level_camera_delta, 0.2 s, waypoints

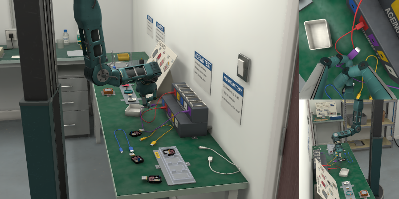R 3 688 1756, 14 95 28, 64 13 -76, 7, tips 0 -10 149, -18 -11 98, -3 2 148. Base. Camera 775, 0 35 94, 100 -1 0

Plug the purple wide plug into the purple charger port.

R513516502503513507501t500506497i500500501m514492489 B500500500
